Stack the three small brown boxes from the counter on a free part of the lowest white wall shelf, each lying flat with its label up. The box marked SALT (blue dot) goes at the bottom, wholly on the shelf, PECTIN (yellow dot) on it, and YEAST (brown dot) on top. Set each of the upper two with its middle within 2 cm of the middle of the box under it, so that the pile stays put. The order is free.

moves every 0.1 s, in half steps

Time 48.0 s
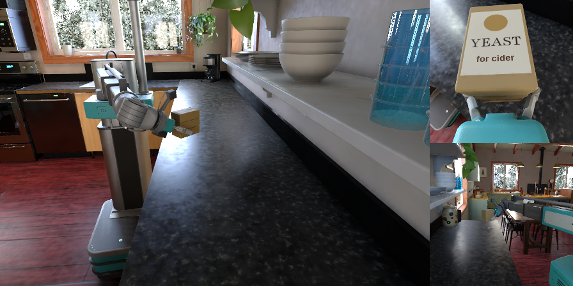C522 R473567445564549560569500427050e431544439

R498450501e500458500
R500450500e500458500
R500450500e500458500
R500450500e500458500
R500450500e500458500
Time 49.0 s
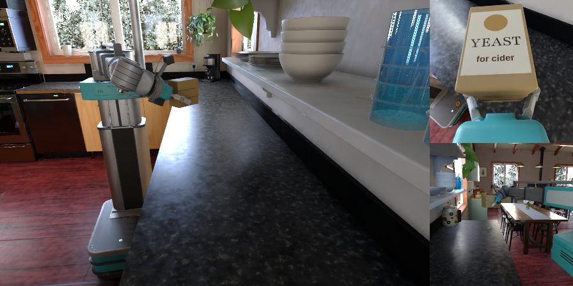C522 R472544446564549560569500427050e431519439

R500450500e500456500
R498448501e500458500
R500450500e500458500
R500450500e500456500
R500452500e500456500
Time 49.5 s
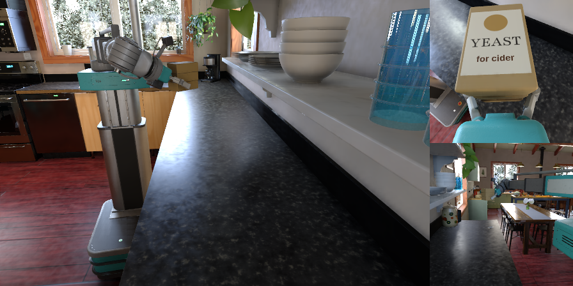C522 R473530445563549560569500427050e431506439

R499456503e501456502
R499462503e501460502
R500472500e500470500
R500482500e502482499
R500490500e500492500
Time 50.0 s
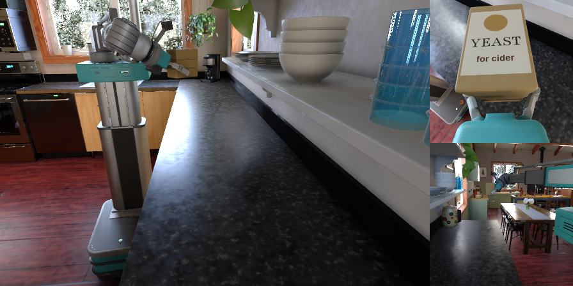C522 R472522446563551559569500427050e431497440

hold
R500498500
hold
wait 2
R507498502500504500500
R518496502501508497500
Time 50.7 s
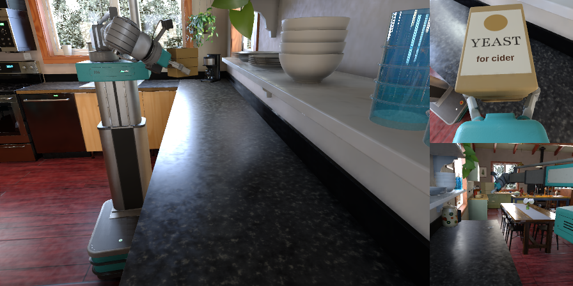C522 R473521446563550559568500427050e432496440

R526494505501512497500
R533492506503516497500
R540492508503518497500
R544492508503522497500
R550490508502526495500
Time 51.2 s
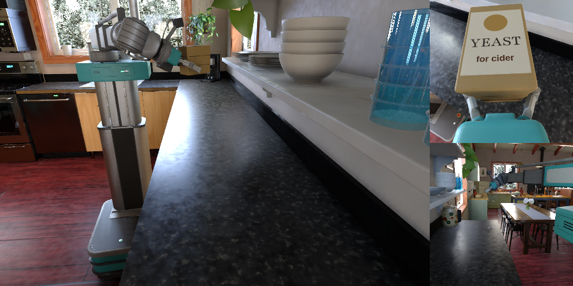C522 R483520447573547549555500417050e436496446

R555492508502526495500
R555494508501526497500
R555496508501528497500
R556496510502528499500
R556498510500528500500
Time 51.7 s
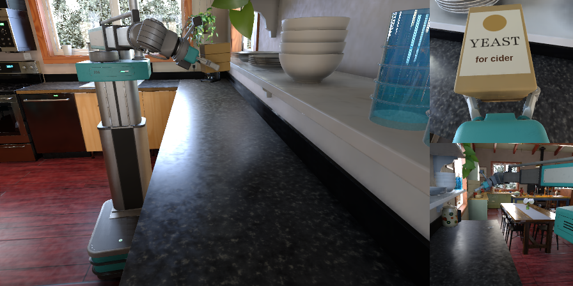C522 R499518449585544529532500405050e444496457

R558498509500528500500
R557498508500526500500
R559500509500526500500
R564500509500526500500
R568500508498522501500
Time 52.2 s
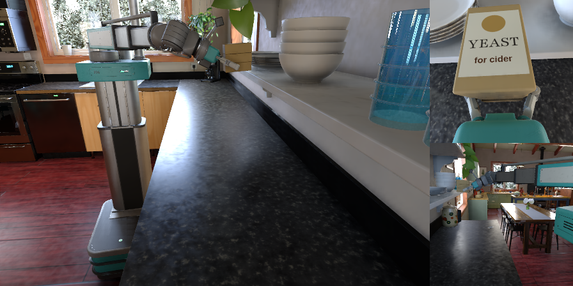C522 R516518452589545507507500400050e457496468

R569500505498518501500
R564502503501510502500
R558502501501504502500
R551502499501502502500
R546502501
